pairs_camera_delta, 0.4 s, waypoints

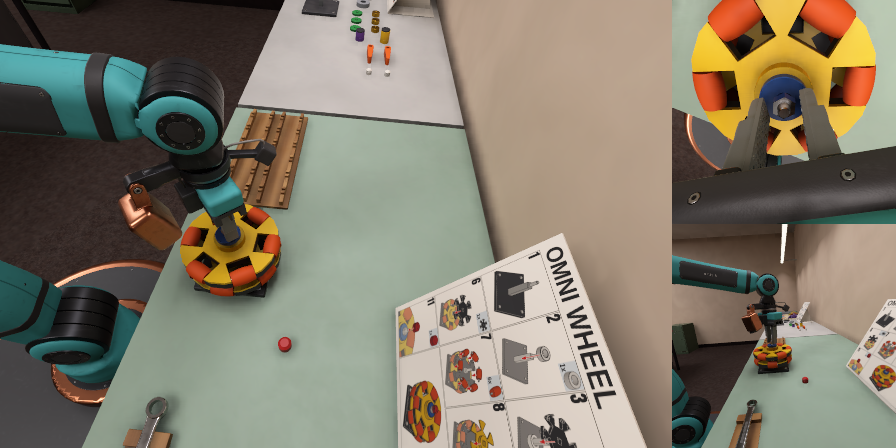R -182 4 561, -5 60 80, 60 66 -46, 27. Camera 581, 5 -60 -80

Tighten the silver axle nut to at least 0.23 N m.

position x=-1 y=+0 z=+0 rotation rx=+3.0 ry=-35.3 rz=-46.3
